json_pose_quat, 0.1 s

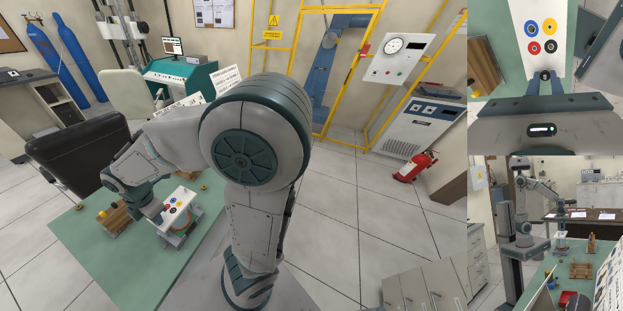R 339 164 1031, 1 0 -100, -91 -42 0, 21. Base. Camera -8 101 1528, 61 -44 -66, -59 -81 0
{"arm": {"position": [0.339, 0.164, 1.031], "rotation": [0.000, 0.842, -0.540, 0.004], "gripper": 0.021}, "base": [0.000, 0.000, 0.000]}

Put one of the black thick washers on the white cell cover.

{"arm": {"position": [0.339, 0.163, 1.027], "rotation": [-0.001, 0.842, -0.540, 0.004], "gripper": 0.001}}
